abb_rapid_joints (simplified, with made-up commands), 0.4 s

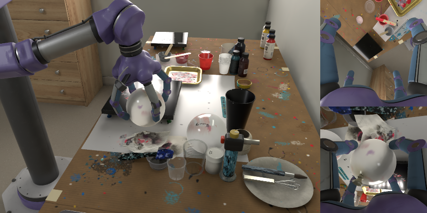R joints 17 41 91 88 -123 -68, 577 -507 131, 14 6 -99, -38 93 0, 111, tips 0 -66 179, 64 0 179, 0 65 179, -65 0 179. L joints 73 -11 47 54 -150 145, 790 144 390, 13 4 -99, -22 -97 -7, 195, tips 0 110 179, 110 0 179, 0 -110 179, -110 0 179. Camera 541 -1212 585, 10 83 -55, 99 -13 -2
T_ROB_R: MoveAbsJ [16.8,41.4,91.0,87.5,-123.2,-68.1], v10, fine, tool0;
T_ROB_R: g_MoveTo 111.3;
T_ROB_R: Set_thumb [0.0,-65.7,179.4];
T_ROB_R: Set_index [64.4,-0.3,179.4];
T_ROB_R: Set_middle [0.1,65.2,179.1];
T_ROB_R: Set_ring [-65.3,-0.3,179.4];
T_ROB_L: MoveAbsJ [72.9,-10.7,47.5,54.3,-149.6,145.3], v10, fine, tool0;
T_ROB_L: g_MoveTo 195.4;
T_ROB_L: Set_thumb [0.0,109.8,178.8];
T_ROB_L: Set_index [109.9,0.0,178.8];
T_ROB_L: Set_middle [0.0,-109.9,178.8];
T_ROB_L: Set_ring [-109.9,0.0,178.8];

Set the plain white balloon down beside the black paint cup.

T_ROB_R: MoveAbsJ [14.4,40.1,85.2,79.8,-112.9,-77.9], v150, fine, tool0;
T_ROB_R: g_MoveTo 96.2;
T_ROB_R: Set_thumb [0.0,-63.1,179.2];
T_ROB_R: Set_index [59.9,-0.3,179.1];
T_ROB_R: Set_middle [0.1,60.8,178.8];
T_ROB_R: Set_ring [-60.8,-0.3,179.0];
T_ROB_L: MoveAbsJ [73.0,-10.7,47.4,54.3,-149.6,145.4], v10, fine, tool0;
